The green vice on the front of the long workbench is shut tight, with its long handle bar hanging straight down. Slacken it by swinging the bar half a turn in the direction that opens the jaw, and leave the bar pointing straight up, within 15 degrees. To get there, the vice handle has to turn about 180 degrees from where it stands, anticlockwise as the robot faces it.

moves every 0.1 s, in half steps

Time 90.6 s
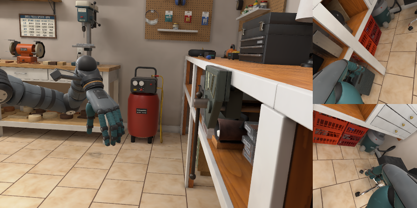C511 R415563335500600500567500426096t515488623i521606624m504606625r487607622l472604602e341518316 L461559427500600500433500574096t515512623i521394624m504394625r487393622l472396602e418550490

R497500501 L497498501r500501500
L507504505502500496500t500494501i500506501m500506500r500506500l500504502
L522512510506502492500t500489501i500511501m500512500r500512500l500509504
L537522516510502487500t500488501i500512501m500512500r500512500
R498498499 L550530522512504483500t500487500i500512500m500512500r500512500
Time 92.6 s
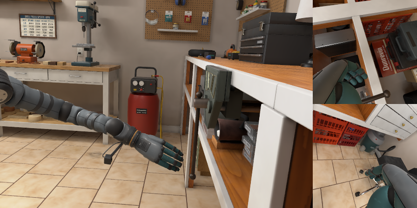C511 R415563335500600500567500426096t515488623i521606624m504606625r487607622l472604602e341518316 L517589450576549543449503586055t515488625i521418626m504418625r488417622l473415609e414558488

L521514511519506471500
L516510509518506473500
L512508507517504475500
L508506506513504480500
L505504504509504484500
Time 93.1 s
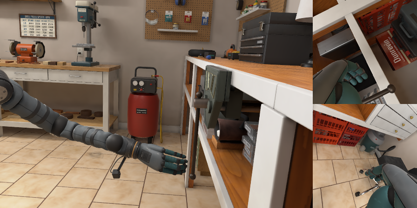C511 R415563335500600500567500426096t515488623i521606624m504606625r487607622l472604602e341518316 L522591452586524545454500589055t515488625i521418626m504418625r488417622l473415609e410571481

L501500503506502492500
hold
L497498501501500498500
hold
Lt500499500m500501500l500501500
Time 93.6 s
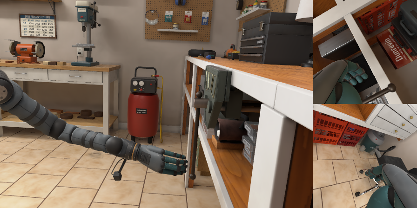C511 R415563335500600500567500426096t515488623i521606624m504606625r487607622l472604602e341518316 L522591453587521545454500589055t515488625i521418626m504418625r488417622l473415609e409573480

L509500504t500495500i500505500m500505500r500505500l500505500
L523504512l500505500
L537508520t500496500i500505500m500505500r500505500l500505500
L546512524t500496500i500505500m500505500r500505500l500505500
L544512524t500496500i500505500m500505500r500505500l500505500
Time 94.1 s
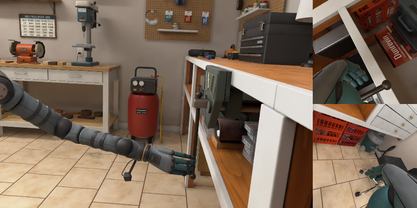C511 R415563335500600500567500426096t515488623i521606624m504606625r487607622l472604602e341518316 L531594457587521545454500589042t515482625i521425626m504425625r488424622l472423609e415571477

L539508521t500496500i500506500m500505500r500505500l500505500
L528504516t500495500i500506500m500505500r500505500l500505500
L519502512t500495500i500506500m500505500r500505500l500505500
L510500507t500495500i500506500m500505500r500505500l500505500
Lt500495500i500506500m500505500r500505500l500505500
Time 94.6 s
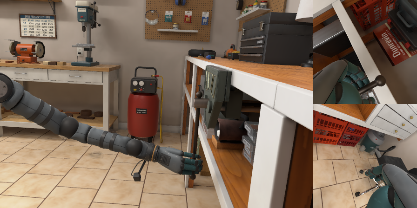C511 R415563335500600500567500426096t515488623i521606624m504606625r487607622l472604602e341518316 L538595461587521545454500589026t515475625i521435626m504433625r488432622l472431609e422569472

Lt500495500i500506500m500505500r500505500l500505500
L496498500t500494500i500506500m500505500r500505500l500505500
Lt500494500i500506500m500505500r500505500l500505500
Lt500494500i500506500m500505500r500505500l500505500
Lt499494500i500506500m500505500r500505500l500505500
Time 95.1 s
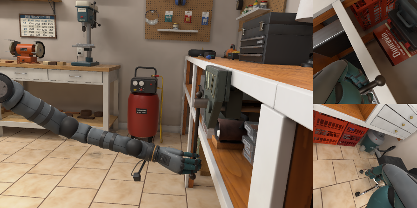C511 R415563335500600500567500426096t515488623i521606624m504606625r487607622l472604602e341518316 L538595461587521545454500589009t516466625i521443626m504441626r488440622l472439609e422569472

Lt499494500i500507500m500505500r500505500l500505500
Lt500494500i500502499m500506500r500505500l501505500
L497498497497500501500t500494500m500506500r500505500
L496498489494500499500t501493498i500507498m500501499r500508500l501501500
L494496478489500500500t502485494i499511497m500501498r500507500l500501500
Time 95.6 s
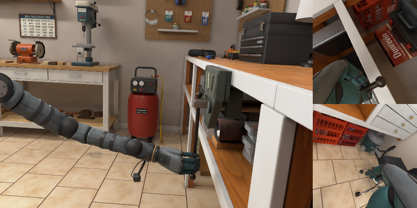C511 R415563335500600500567500426096t515488623i521606624m504606625r487607622l472604602e341518316 L538595459587522544454503589001t515462626i522445626m504448625r487449622l472443610e422569472

L495496465482500501500t503478490i499515495m500502497l500502499
L494492454476500500500t503477490i498515494r501504498
L492488442471500501500i498516494m500503499r501504498l501503499
L491482435467500501500
L490474428462500501500r500502499
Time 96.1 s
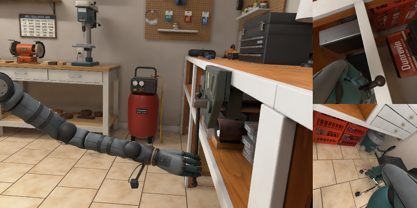C511 R415563335500600500567500426096t515488623i521606624m504606625r487607622l472604602e341518316 L537593445586534537454524585000t515460624i520446627m504450623r488452622l472443609e422572467

L492468429461500500500i499517493
L491464431461500500500
L491458435461502500500
L490452437461502500500
L491446440461500500500
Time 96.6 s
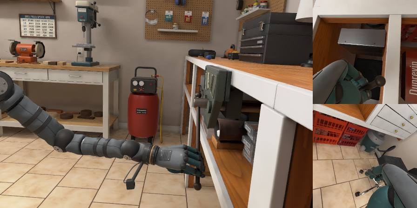C511 R415563335500600500567500426096t515488623i521606624m504606625r487607622l472604602e341518316 L537584426585547522453552571000t515460624i520446626m504450623r487452621l472444609e422576459

L490442443461500500500
L490438448459500500500
L492434453459500500500
L490430457461500500500
L491426461461500499500
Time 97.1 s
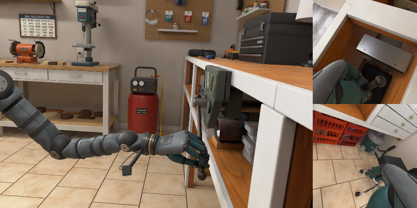C511 R415563334500600500567500426096t515488623i521606624m504606625r487607622l472604602e341518316 L536570412584554504451573548000t515460624i520446626m504450623r487452621l472444609e424578449

L492424468461500499500
L491422474461498500500
L492418479459498500500
L491416485459500500500
L492416492461500499500
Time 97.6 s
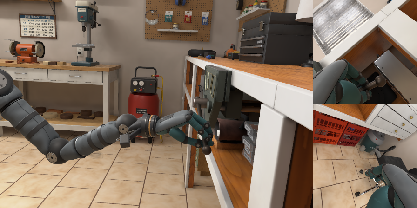C511 R415563334500600500567500426096t515488623i521606624m504606625r487607622l472604602e341518316 L535551404583553484450585519000t515460624i520446626m504450623r487452621l472443609e427577437

L492416499461498499500
L491414505461498500500
L493414510459498500500t502480492i500516494r500501500l500503499
L493416517459498500500
L492418523461498500500
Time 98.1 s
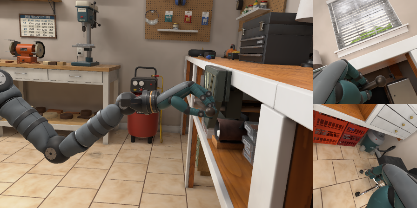C511 R415563334500600500567500426096t515488623i521606624m504606625r487607622l472604602e341518316 L535530403583545466449585487000t515460624i520446627m504450623r487452622l472444609e431571427

L494418530461498500500
L494420534461498500500
L493424541461498500500
L495428546461498500500
L495430552461496500500
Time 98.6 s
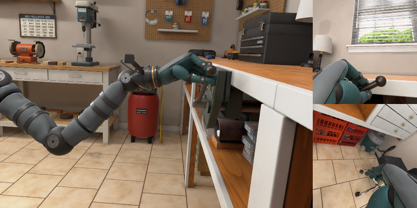C511 R415563334500600500567500426096t515488623i521606624m504606625r487607622l472604602e341518316 L535510410582531452447574458000t515460624i520446627m504451623r487452622l472444609e435561420

L495434557460496502500
L495440561460498502500
L495444566461498500500
L496450570462496501500
L494454574462496503500t500480492r501502499l499502500
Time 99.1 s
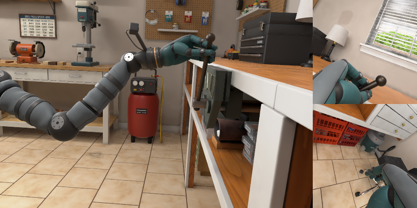C511 R415563334500600500567500426096t515488623i521606624m504606625r487607622l472604602e341518316 L536494424582513444446553435000t516460624i520446627m504451623r487452622l472444609e440549417

L495460576460496502500
L496466579460498502500
L495470581462498503500t499481492l500504499
L496476583462498503500
L496484583461498505500
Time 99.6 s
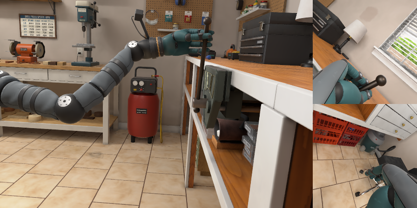C511 R415563335500600500567500426096t515488623i521606624m504606625r487607622l472604602e341518316 L537484442581493442445526420000t516460624i520446627m504451623r488453622l471445610e443538419

L495490583461498505500
L496496575466498503500
L495502566471498502500
L494504550477498503500
L493506536485498504500
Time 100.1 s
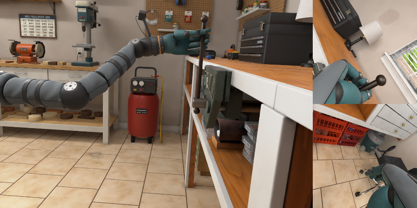C511 R415563335500600500567500426096t515488623i521606624m504606625r487607622l472604602e341518316 L537481458582479446445503416000t516460624i520446627m504451623r488453622l471445610e445530423

L493506521492498503500t497481492r500501499l501504499
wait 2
Lt497482493
Lt499491497i500508497r500501500l501502499
L491508507t501500500i500499500m500499500r500499500l500499500
L490506509t500501500
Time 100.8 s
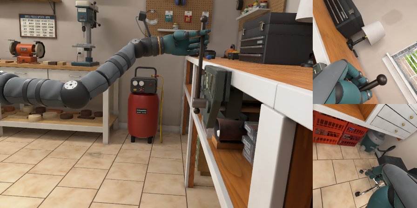C511 R415563334500600500567500426096t515488623i521606624m504606625r487607622l472604602e341518316 L537482459582479447446500416000t516461625i521444627m504450623r487451622l472443610e445529424

Lt500501500i499499500m500498500r500498500l499499500
L491500507t499501500i499499500m500498500r500498500l499498500
L489498506t500502500i500497500m500497500r500497500l500497500
L489498506t499509499i500486500m500490500r500487499l501491499
L488498508t499516499i501482499m500483500r499477500l501488499
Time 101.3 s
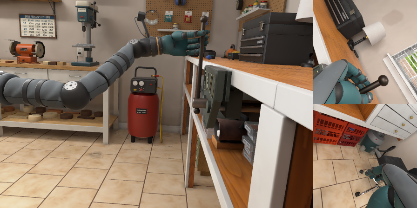C511 R415563335500600500567500426096t515488623i521606624m504606625r487607622l472604602e341518316 L536482460582479447446500416015t515468624i520435627m504441624r487441622l472436610e445529423

L483498510t499518499i501485498m500478499r500477499l501485499
L477500512t500517500i501488498m500480500r501485500l500486500
L465500520t500516500i500487499m500484501r501486500l500483500
L455498528t500514500i500487500m500488501r500487500l500485499
L449498532t500508500m500493501
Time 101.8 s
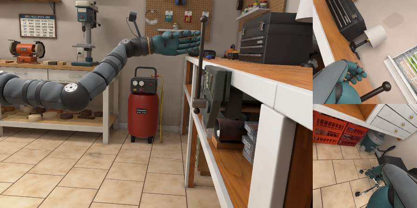C511 R415563335500600500567500426096t515488623i521606624m504606625r487607622l472604602e341518316 L527482466582479447446500416066t515494624i521413625m504413625r487413622l472411609e445531423

L447498532
R497500501 L453498528l500499500
L461498525
L471498518
L480498511
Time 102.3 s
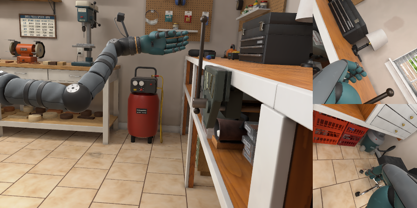C511 R415563335500600500567500426096t515488623i521606624m504606625r487607622l472604602e341518316 L517482472582479447446500416070t515496624i521411625m504411625r487410621l472409608e445531425

L489498504
hold
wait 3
L495496502
L493496501
hold
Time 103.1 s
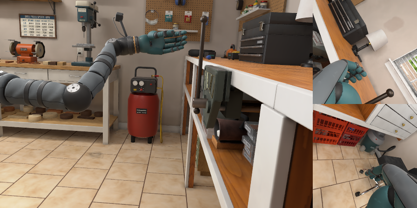C511 R415563335500600500567500426096t515488623i521606624m504606625r487607622l472604602e341518316 L516482473582479447446500416070t515496624i521411625m504411625r487410621l472409608e446531426

hold
hold
hold
hold
hold
